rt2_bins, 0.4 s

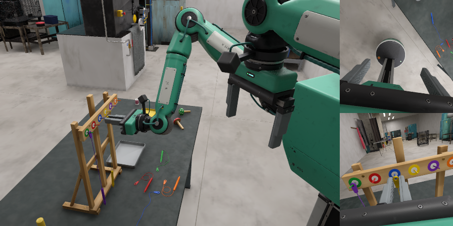R 589 -565 421, 72 -69 -8, -70 -72 0, 12. L 424 -35 653, 0 0 -100, 0 -100 0, 110. Camera 752 264 914, -39 -78 -50, -89 45 1

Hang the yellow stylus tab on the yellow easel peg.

0 114 129 130 132 131 132 255 128 128 128 128 128 128 0
